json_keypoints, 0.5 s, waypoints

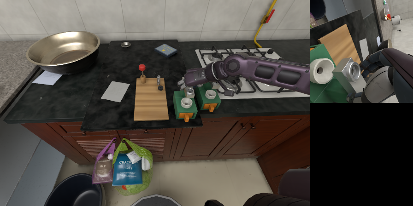R 513 -232 143, 51 -6 -86, 12 99 0, 37, tips 13 13 105, 21 63 106, 6 63 105, -9 36 47, -18 35 43. Base. Head -11 50. Camera 126 -18 541, 63 -12 -77, -19 -98 0
{"arm": {"points": [452.2, -224.7, 246.0, 509.7, -260.4, 142.9, 516.5, -203.5, 142.9], "thumb": [12.7, 13.3, 104.8], "index": [20.5, 63.2, 105.5], "middle": [5.5, 63.3, 105.1], "ring": [-8.6, 35.9, 46.9], "little": [-18.4, 35.3, 42.8]}, "base": [0.0, 0.0, 0.000], "head": [-0.191, 0.874]}

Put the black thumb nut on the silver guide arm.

{"arm": {"points": [450.2, -224.3, 260.4, 507.1, -264.5, 157.3, 515.0, -198.5, 157.3], "thumb": [12.7, 9.3, 104.8], "index": [19.6, 68.3, 105.6], "middle": [5.5, 69.1, 105.1], "ring": [-8.4, 34.3, 53.7], "little": [-18.5, 34.0, 46.7]}, "base": [-0.2, 0.2, 0.000]}
